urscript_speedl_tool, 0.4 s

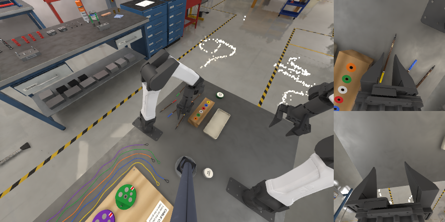R 560 517 220, -5 100 0, -80 -4 60, 75. L 85 594 325, -12 92 -38, -91 5 41, 27. Camera 632, 0 84 54, 100 0 0

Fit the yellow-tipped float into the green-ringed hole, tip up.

speedl(in_tool([0.000, 0.000, 0.000, 0.00, 0.00, 0.00]), a=5) # right
rq_move(0) # right
speedl(in_tool([-0.015, 0.006, 0.047, -0.03, 0.01, -0.08]), a=5) # left
rq_move(163) # left
